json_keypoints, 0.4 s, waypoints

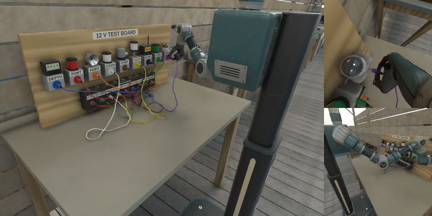R 646 -403 206, 42 45 -79, -2 -86 -51, 1, tips 18 35 106, 19 56 108, 6 46 62, -10 44 55, -22 42 50. Base. Camera -195 711 557, 56 -69 -46, -76 -64 5
{"arm": {"points": [596.0, -457.4, 300.5, 646.6, -393.9, 211.6, 646.2, -411.9, 200.9], "thumb": [18.0, 35.3, 106.1], "index": [19.2, 56.4, 108.1], "middle": [6.2, 45.8, 61.5], "ring": [-10.3, 43.8, 55.5], "little": [-21.9, 41.9, 50.2]}, "base": [0.0, 0.0, 0.000]}

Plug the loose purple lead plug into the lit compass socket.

{"arm": {"points": [601.6, -457.9, 300.5, 652.2, -394.8, 211.3, 651.8, -412.0, 201.2], "thumb": [20.5, 51.1, 97.5], "index": [22.4, 40.0, 96.6], "middle": [6.3, 45.8, 61.6], "ring": [-10.4, 43.9, 55.3], "little": [-22.3, 42.2, 49.5]}, "base": [0.1, 0.0, 0.000]}
